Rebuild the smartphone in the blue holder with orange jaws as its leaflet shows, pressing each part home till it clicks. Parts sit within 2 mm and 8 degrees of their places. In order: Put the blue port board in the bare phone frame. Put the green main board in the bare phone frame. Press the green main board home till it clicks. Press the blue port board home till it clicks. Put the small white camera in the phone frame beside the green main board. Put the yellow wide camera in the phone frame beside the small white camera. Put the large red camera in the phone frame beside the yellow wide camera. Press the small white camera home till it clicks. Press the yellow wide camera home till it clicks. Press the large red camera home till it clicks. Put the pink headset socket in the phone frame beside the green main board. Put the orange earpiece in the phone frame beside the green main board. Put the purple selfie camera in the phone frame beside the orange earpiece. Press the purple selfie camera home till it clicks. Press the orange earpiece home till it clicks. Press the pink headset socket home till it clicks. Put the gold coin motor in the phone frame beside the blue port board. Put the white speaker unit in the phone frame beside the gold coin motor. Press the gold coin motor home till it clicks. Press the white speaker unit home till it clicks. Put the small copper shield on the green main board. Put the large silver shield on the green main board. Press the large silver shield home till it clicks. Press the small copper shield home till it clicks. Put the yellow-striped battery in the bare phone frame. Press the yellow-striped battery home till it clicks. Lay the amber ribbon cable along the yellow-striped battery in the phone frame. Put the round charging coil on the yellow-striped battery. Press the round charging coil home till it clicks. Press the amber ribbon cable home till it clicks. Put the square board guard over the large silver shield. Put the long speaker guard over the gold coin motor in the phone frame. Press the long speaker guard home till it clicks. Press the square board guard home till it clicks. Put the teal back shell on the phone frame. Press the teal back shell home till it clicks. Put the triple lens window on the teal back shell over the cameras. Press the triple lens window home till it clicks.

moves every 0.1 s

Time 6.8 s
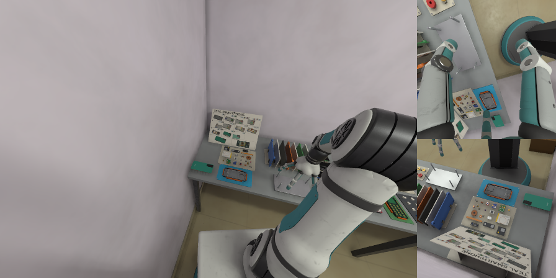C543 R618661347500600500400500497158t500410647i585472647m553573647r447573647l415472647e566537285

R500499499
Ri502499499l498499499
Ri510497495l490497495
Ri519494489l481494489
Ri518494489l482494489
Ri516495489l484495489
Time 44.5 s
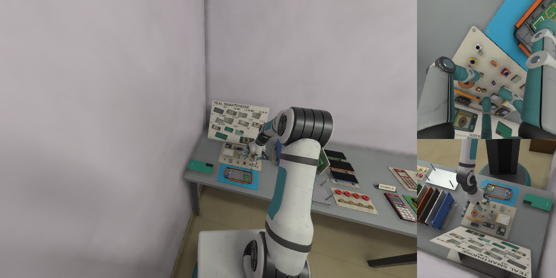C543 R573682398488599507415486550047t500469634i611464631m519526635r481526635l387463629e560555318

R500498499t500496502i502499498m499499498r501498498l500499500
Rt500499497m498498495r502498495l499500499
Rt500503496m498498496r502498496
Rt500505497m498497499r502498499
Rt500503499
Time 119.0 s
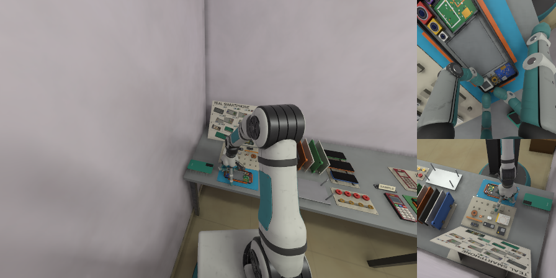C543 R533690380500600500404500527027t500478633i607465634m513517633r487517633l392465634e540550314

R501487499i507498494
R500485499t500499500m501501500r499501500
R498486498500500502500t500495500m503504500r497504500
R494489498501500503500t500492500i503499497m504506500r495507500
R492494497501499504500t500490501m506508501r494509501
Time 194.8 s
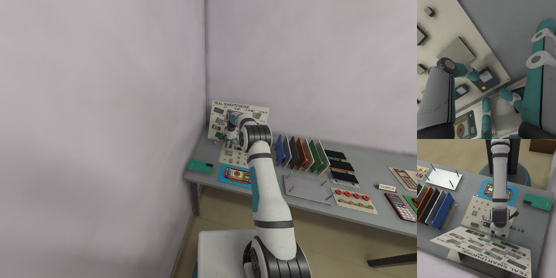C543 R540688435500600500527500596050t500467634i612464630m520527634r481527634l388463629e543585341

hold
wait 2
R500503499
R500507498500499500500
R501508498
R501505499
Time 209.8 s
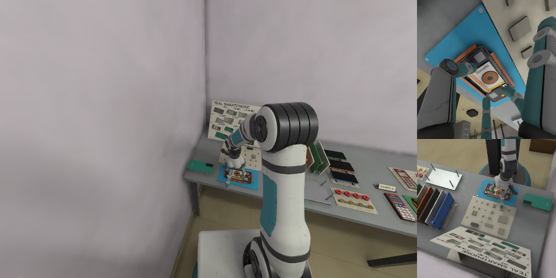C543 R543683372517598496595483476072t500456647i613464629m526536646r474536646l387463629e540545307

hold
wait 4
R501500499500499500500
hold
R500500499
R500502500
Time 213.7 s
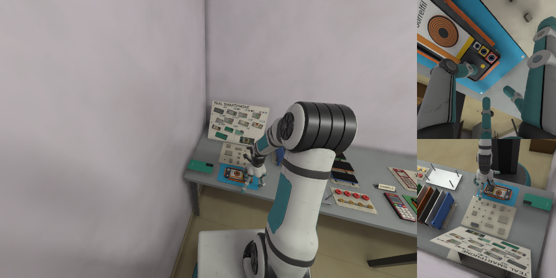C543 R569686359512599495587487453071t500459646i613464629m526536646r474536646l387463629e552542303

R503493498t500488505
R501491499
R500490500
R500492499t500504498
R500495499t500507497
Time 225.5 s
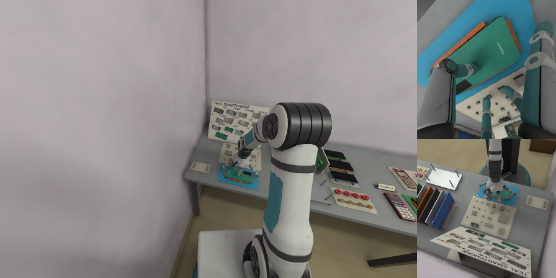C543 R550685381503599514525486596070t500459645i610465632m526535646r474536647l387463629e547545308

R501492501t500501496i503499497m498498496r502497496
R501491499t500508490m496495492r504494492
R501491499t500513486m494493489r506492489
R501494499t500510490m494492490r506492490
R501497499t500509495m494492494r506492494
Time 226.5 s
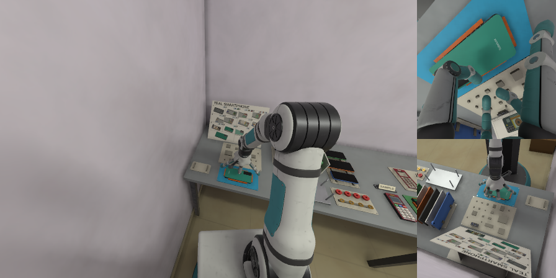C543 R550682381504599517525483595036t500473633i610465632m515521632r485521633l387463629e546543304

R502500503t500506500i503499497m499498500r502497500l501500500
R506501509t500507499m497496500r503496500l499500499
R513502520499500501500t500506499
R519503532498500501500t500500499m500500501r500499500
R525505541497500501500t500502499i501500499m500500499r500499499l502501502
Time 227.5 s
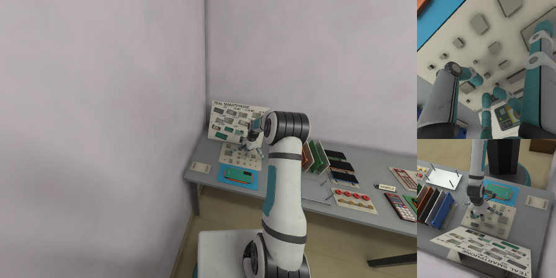C543 R571687415502600509526491596025t500478632i609465633m512516632r489516632l389464631e556565328

R521503536499500500500l502501502
R513502523500500500500t500502501i506498495r500501501l497499497
R508500512500500500500t500501500i504499496m499499500r500499500l498499498
R504499506t500501500i504499497m500500501r500501500l497499497
R502499503i503499497
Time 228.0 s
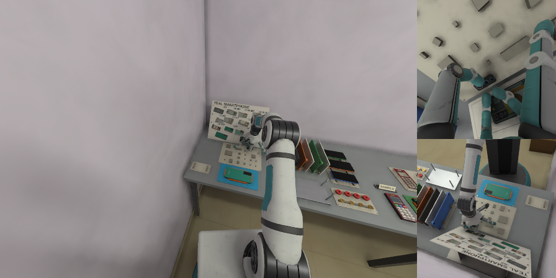C543 R578688427502600506526493596023t500480632i610464632m511516632r489515632l390464632e560576335

hold
Rl497499497
hold
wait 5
R500503499
R500507499
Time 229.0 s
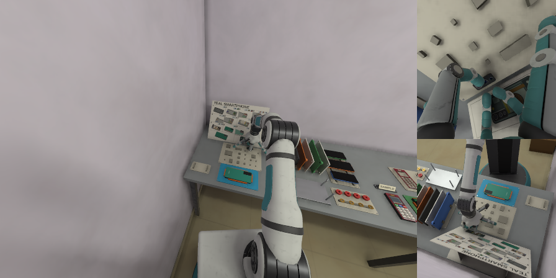C543 R578689428502600507526493596024t500480632i613463629m512516633r489516632l389464631e560577335

R500508499
R500506500
R500503500
R500501499
R500500499
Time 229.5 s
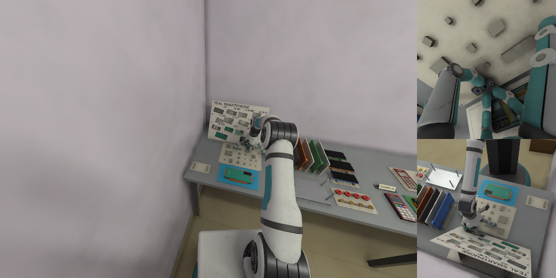C543 R578692428502600507526493596024t500480632i613463629m512516633r489516632l389464631e560579336

Rt500503500m498497499r501497500l499500499
Rt500505500m497495499r502496500
hold
Rt500500499m500499500r500500499l498499498
Rt500501498i497501503m499499498r501499498l499499499
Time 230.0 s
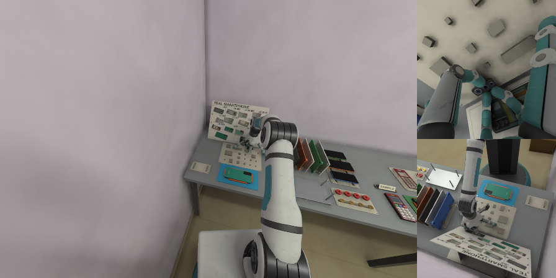C543 R578692428502600507526493596019t500482633i613463629m510514634r489515633l390464632e560579336

Rt500501499i495502504l501500500
R500499499
R500496499t500501500i496501503l501501501
R500494499i497501502l503501503
R501492499
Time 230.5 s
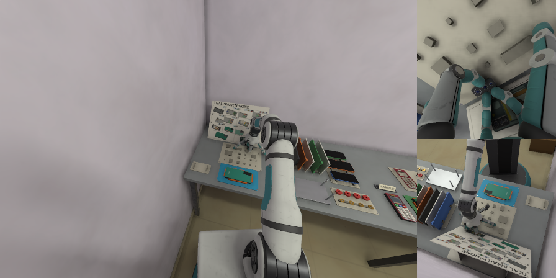C543 R578691428502600507526493596019t500482632i607465634m510514632r490514632l391465632e560578336

R501492499m500499500r500499500
R500494499l501500500
R500497499i500500501l499500499
Rl500500499
Rl501500501
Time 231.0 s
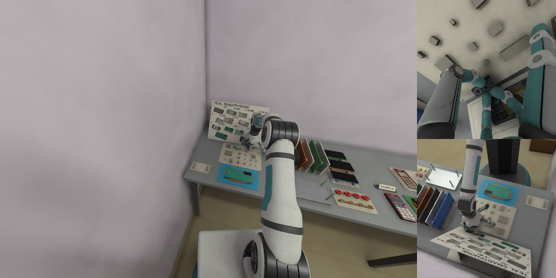C543 R578689428502600507526493596019t500482633i606465635m510514632r490514632l393465634e560577335

hold
Ri501500499
R500498498
R499497495
R497496488t500502499i499500500m500498500
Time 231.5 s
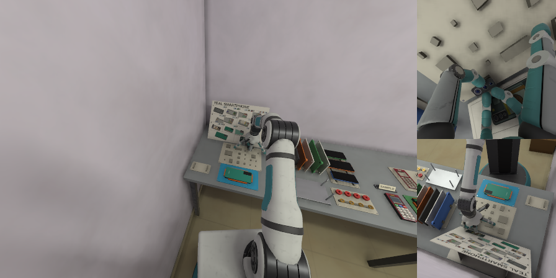C543 R578689427502600507526493596019t500482633i607465635m510514632r490514632l395465636e560576335

R493496477499500501500
R490497464498501501500
R487498454497501501500
R485499447497501501500
R483499442496500501500
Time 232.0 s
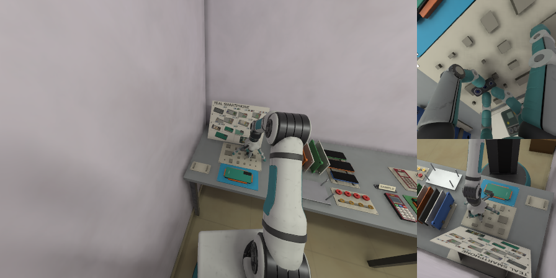C543 R572688407500600504527496596019t500482633i605466635m510514633r490514632l395465636e557562326

R483499441496500501500
R484499442496501501500
R485499447497501501500
R487499455497500501500
R490500466497500501500
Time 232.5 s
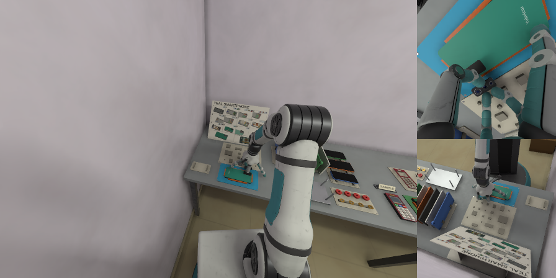C543 R563688379499600498528502596019t500482633i605466635m510514633r490514632l395465636e553549313

R494501477
R497502488
R499504495
R501505499499500500500
R501504500
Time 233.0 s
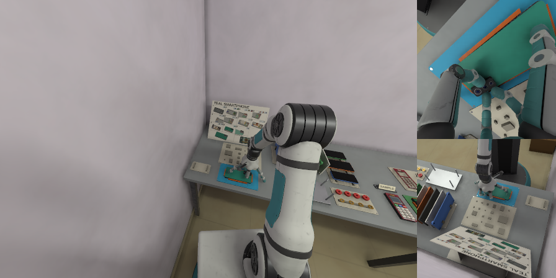C543 R561690373499600496528504596019t500482633i605466635m510514633r490514632l395465636e553548311

R501502500
hold
hold
R500501499502501500500
R500501499503501499500t500501499r499499500
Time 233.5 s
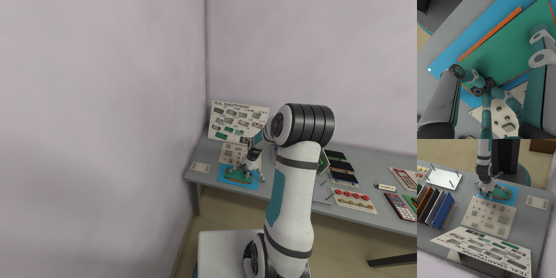C543 R561690373499600497529503596019t500482632i605466635m510514633r490514633l395465636e553548311

R500500499503501499500m500499500r500499500
Rt500499500m501500500r500501500
Rm501501500r500501500
Rt500498501r499501500
R501500499m501502500r499502500
R501499499500500500500t500498500r499501500
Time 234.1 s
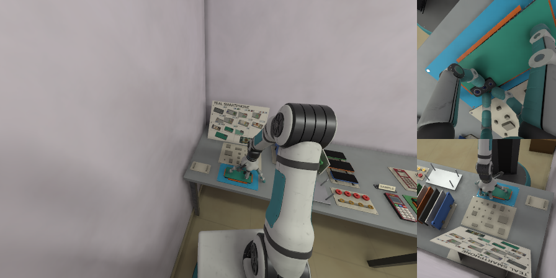C543 R561690373499600499529501596022t500480633i606465635m510515633r489515633l395465636e553548311

R501495499t500499500m501501500
R500491499
R500486499i502500499m501501500l498499498
R501482500t500499500i504499497m502502500r499501500l495499496
R502484503502500499500t500495500i505498496m504504500r497504500l494498495
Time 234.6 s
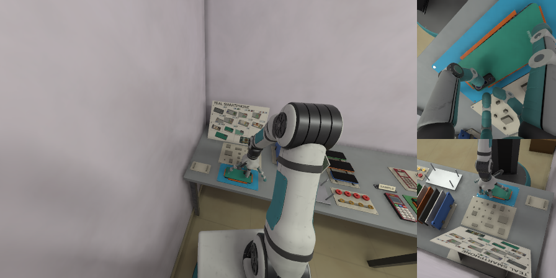C543 R561685373499600499529501596024t500479633i607465634m512516633r488516633l393465634e552545307

R503490505504500499500t500492500i505499496m505507500r495507500l495499496
R504495507505500499500t500490500m506508500r493509500l497499497
R505498509505500499500t500490504i502499498m507509504r493510504
R506499510506500498500t500490508m507510508r493510508
R506499510507500498500t500489512m506509511r493510512l498499498
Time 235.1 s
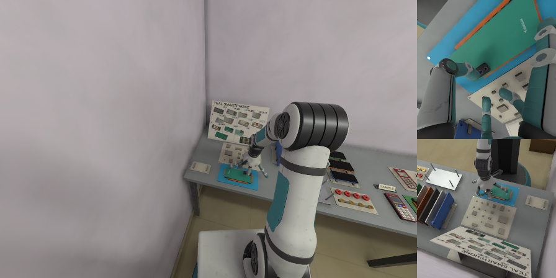C543 R563683378502600508529492595053t500465637i612463629m520528636r480528636l389464631e552544305

R505499509507500498500t500491510m506508510r494508510l497499497
R505499508506500498500r497504506
R503499506504500499500
R502500504502500499500m500500501
hold
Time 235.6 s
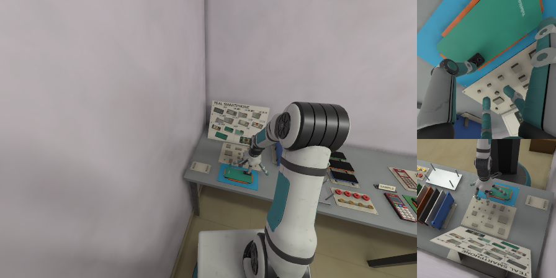C543 R565682382504599516529483594072t500457647i612463629m526536646r474536646l388464630e552544305

R501499500501500500500
hold
hold
hold
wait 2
R501502499500499500500
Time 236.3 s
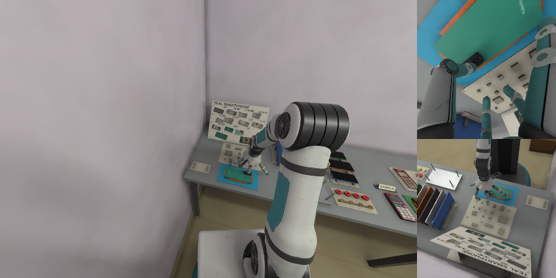C543 R565682382505598517529482594071t500456647i612463629m526535647r474536646l388464630e552544305

R501506499
R500509499
R500511499
R500516500
R501519501t500497501
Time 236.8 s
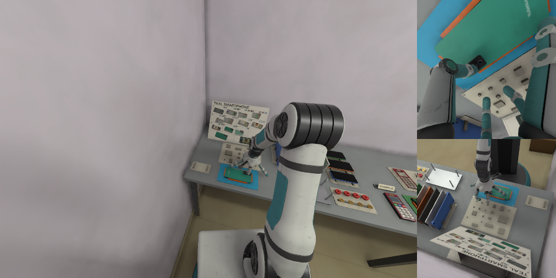C543 R565685382504599515528485595069t500461644i612463629m526535647r474536646l388464630e553546309

R501519502t500495503
Rt500493504
R501511503t500491506
R501504503t500490506
R501498503t500489506
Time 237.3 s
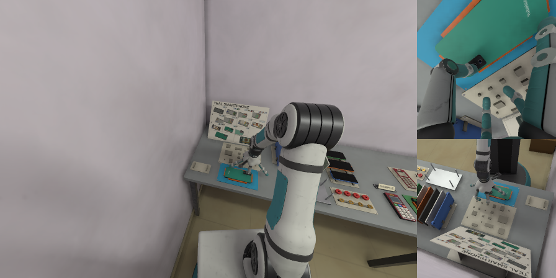C543 R565685382504599514528485595070t500458646i612463629m526535647r474536646l388464630e553546308

R501494501
R500493499t500492503
R500493498
R500494499t500503498
Rt500506497
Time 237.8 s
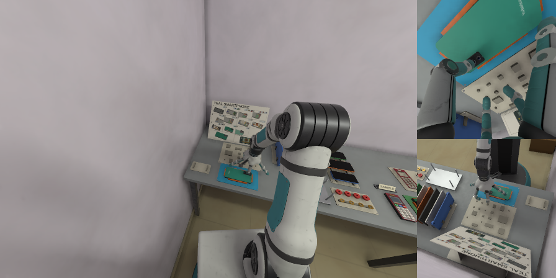C543 R565682382505598517528483594074t500452648i612463629m526535647r474536646l388464630e552544305

hold
R501499499
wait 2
R500494499
R500487499
R500479499
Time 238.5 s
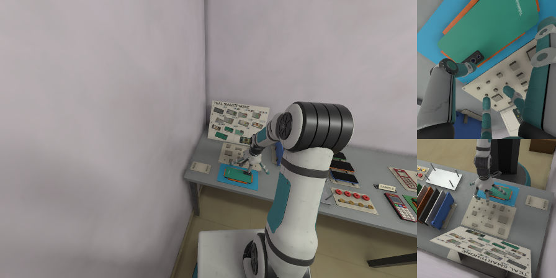C543 R565679382505598517528482594072t500456647i612463629m526535647r474536646l388464630e552543303

R501473499
R500468497
R499467491498500500500
R494470476496500501500
R490474460494500502500
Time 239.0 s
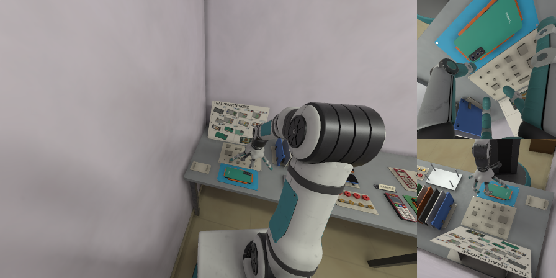C543 R564664377504599515528485595072t500456647i612463629m526535647r474536646l388464630e550537290

R487482449492500503500
R487490446491500503500
R489497455492500502500
R493499468494500501500
R496500482496500501500
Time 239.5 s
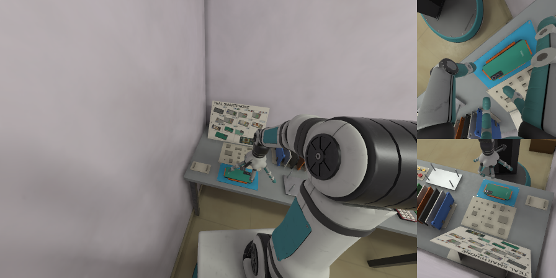C543 R558659354501600502528498596072t500456647i612463629m526535647r474536646l388464630e547532274

R498500492
hold
hold
hold
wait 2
R502500500
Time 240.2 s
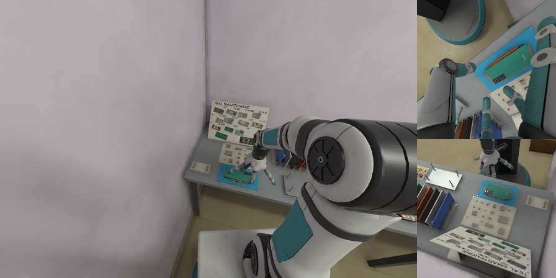C543 R557659352500600500528500596072t500456647i612463629m526535647r474536646l388464630e547532273

hold
hold
hold
hold
hold
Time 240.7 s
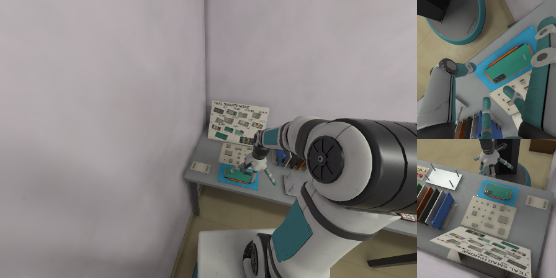C543 R557659352500600500528500596072t500456647i612463629m526535647r474536646l388464630e547532274

hold
hold
hold
hold
hold
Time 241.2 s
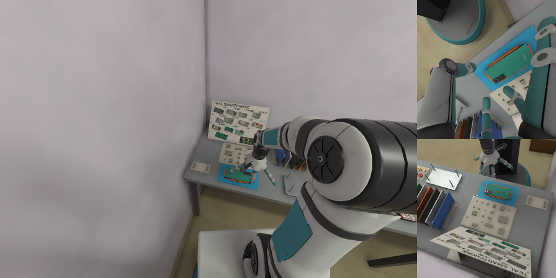C543 R557659352500600500528500596072t500456647i612463629m526535647r474536646l388464630e547532274

done
